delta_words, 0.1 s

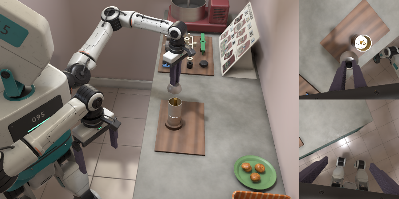R -166 856 686, 0 100 0, -65 0 -76, 128. L 114 914 1162, 0 100 1, -65 1 -76, 18. Base. Camera 1122, 0 66 75, 100 0 0

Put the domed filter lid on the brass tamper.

R right 0 L up 25 near 40 tipaway 0 close 9 B500500500
